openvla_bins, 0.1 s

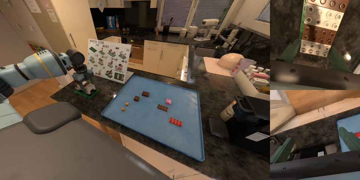R 352 187 118, 0 73 68, -87 -34 36, 110. L -318 -24 622, -1 73 69, 42 -62 66, 71. Base. Head 30 43. Camera 1385, 0 -73 -68

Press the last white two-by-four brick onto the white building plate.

128 128 128 128 128 128 255 128 128 128 128 128 128 179 128 128 128 128 128
